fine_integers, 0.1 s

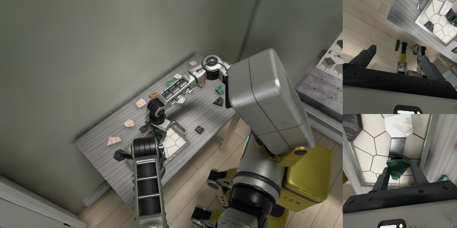R 476 -50 854, 0 0 -100, 100 -6 0, 51. L 339 218 1081, 0 0 -100, 0 -100 0, 110. Base. Camera 179 394 1766, 26 -51 -82, -89 -46 0
47597,-5044,85410,22859,21503,-30,5145,33945,21787,108135,31415,27,-6,11000,0,0,0

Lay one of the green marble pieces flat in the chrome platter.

47613,-5143,85210,22859,21503,-30,4143,33948,21804,108127,31412,28,-11,11000,3,6,5
